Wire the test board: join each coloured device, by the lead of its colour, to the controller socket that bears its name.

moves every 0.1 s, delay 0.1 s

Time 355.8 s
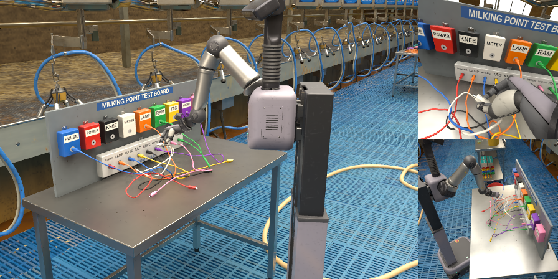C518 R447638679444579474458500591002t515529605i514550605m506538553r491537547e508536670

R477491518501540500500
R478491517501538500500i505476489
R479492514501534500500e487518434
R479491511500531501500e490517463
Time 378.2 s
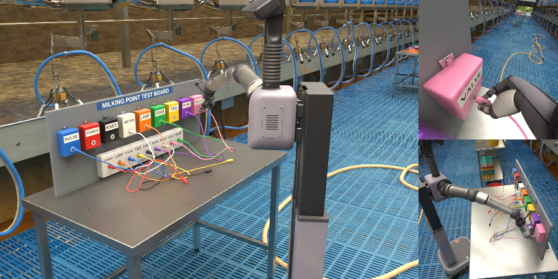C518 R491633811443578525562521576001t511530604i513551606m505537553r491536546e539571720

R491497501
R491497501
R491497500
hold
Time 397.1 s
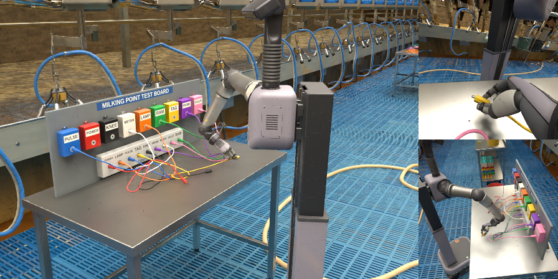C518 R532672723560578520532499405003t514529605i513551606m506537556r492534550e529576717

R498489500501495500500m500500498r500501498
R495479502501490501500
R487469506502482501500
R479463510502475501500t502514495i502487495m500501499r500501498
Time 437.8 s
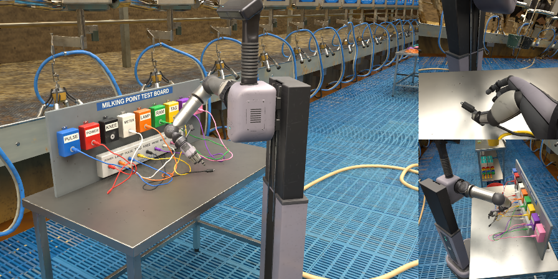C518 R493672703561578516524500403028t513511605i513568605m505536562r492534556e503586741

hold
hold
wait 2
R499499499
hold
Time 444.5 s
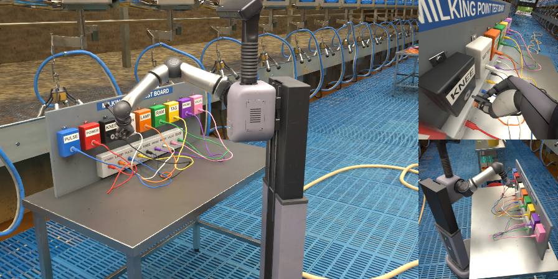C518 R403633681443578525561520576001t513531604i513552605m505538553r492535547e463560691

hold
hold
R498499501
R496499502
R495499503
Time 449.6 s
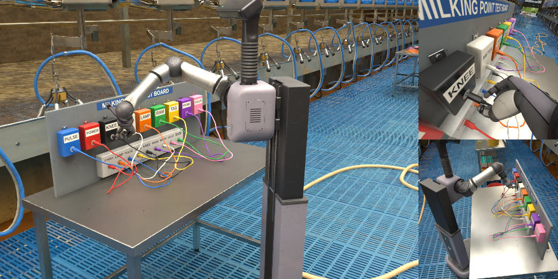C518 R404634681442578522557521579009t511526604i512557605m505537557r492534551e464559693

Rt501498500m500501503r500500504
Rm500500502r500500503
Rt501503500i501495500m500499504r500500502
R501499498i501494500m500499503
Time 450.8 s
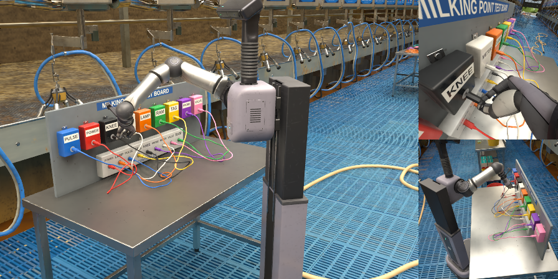C518 R404634681442578522558520579000t513530604i514546606m505536561r492534555e464559693

R500499500t500506498
Rt500504499i501494498m500500497
Rr500500498
Rm500500498r500501498
hold
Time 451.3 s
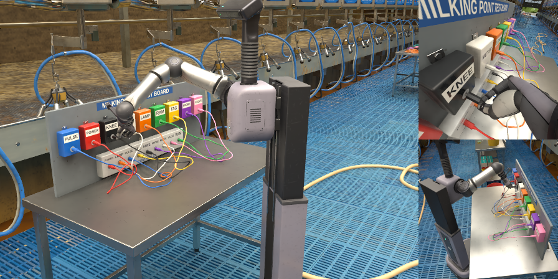C518 R404634681442578522558520579000t512529604i514546606m505537557r492535551e464559693

Rt501505499i501493498
Rt501508498i502491497m500500499
Rt502514495i503485494r500500499
R499499500t502519492i504479490m500500498r500500498
R498498501m500500498
R495498502m500500498r500501498
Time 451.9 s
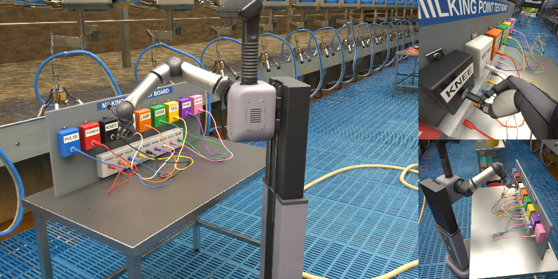C518 R404633681442578522558520579000t513531604i516545606m505537556r492535549e464559693

R494498501m500500498
R492498501m500501498
R490498502r500501499
R488499503
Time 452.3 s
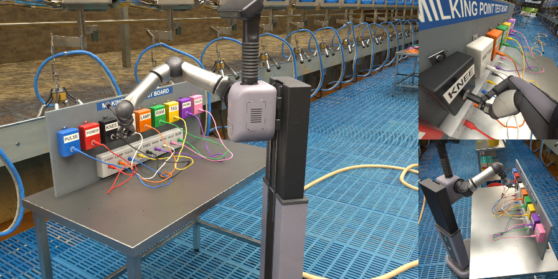C518 R403633681442579522558520579000t512531604i514546606m505537553r492536548e464559692

R487500504
R487500505
hold
hold
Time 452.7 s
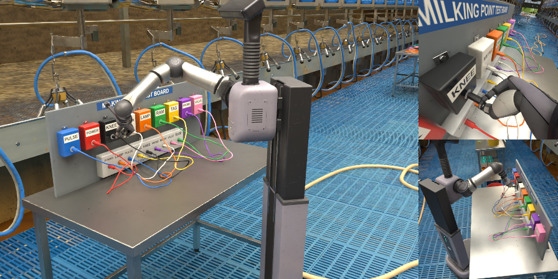C518 R403632680443579522558520579000t512531604i513546606m505538553r492537547e464560692

R494503505
R499504504
R500504504
R499503503
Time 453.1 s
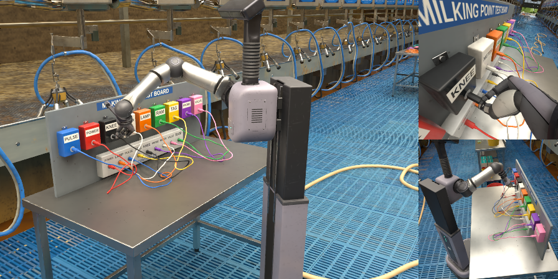C518 R403633681442578522558520579000t512531604i514546606m505538553r492537547e464559693

hold
hold
R494500501
R490499502
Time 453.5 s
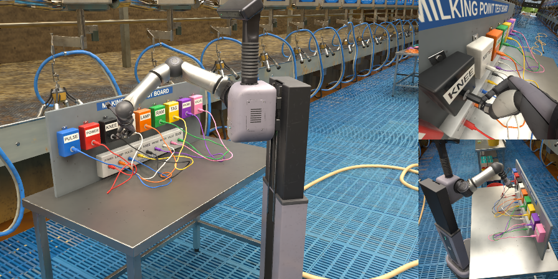C518 R403633681442578522558520579000t512532603i514546606m505538553r492537547e464559693

R488498503
R487499504
R488500503
R489500503
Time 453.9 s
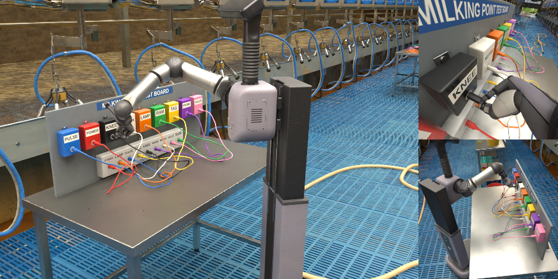C518 R402632681443579522558520579000t512532603i513547606m505538553r492537547e464560692

hold
hold
R495501502
R500502501
R501502501
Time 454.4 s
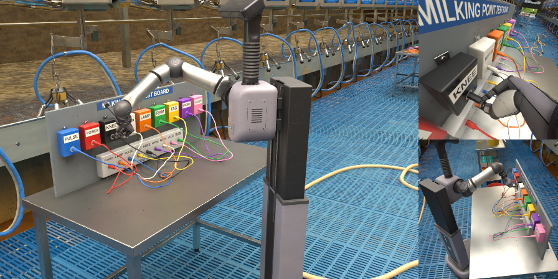C518 R402633681442578522558520579000t512532603i513546606m505538553r492537547e464560692

hold
R500500500
hold
hold
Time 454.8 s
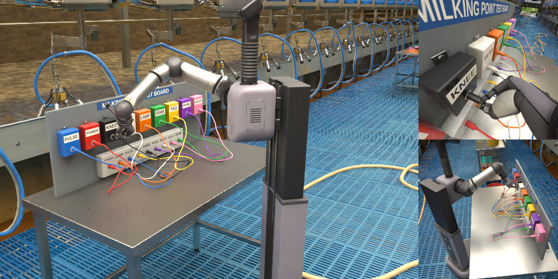C518 R403633681442578522558520579000t512532603i514546606m505538553r492537547e464559693

R500500499t502514495i503482492r500499500
R501500498t501501499i501497498m500500503r500498503
Rt500485501i499515500m500499507r500497507
R502498497t500480501i498521500m500501506r500499506
R508493493t500480501i498523499m500500503r500499505
R517487488t500489500i499512499m500500502r500500503
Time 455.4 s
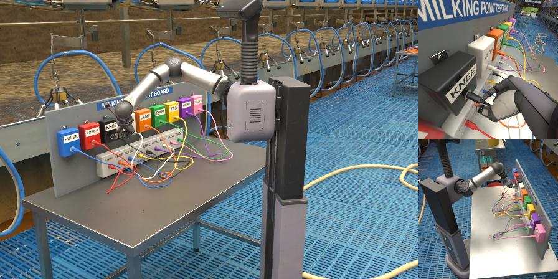C518 R403633681442578522558520579019t513517605i513561606m505538559r492534553e464559693

R530480479t500496500i500503500m500499503
R541476471
R550473464
R554474461t500501500
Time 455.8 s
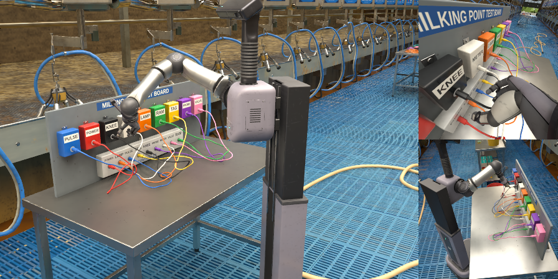C518 R416625671441578522557521579029t513510605i513568606m505537562r492534556e468552692

R553476462
R548479466
R538483473
R527488481
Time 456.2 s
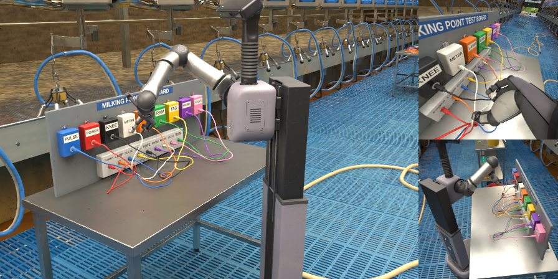C518 R433617659441578522557521579028t513511605i513568606m505537562r492534556e471545688

R515493489
R507497495
hold
hold
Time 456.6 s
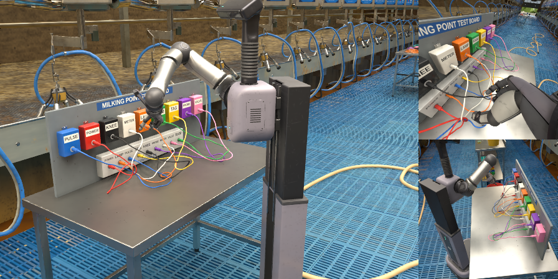C518 R437616657442578522558520579028t513511605i513568606m505537562r492534556e472543687

hold
hold
hold
R500500499
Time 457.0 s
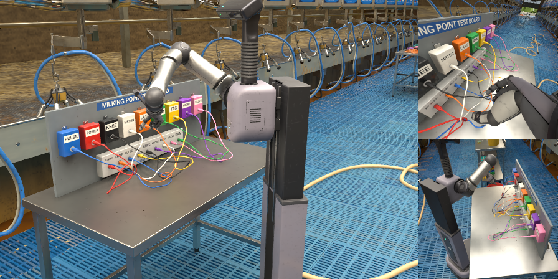C518 R437616656442578522558520579028t513511605i513568606m505537562r492534556e472543687

hold
hold
hold
hold
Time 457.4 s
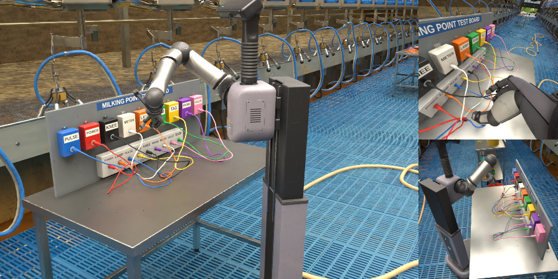C518 R437616656442578522558520579028t513511605i513568606m505537562r492534556e472544687

done
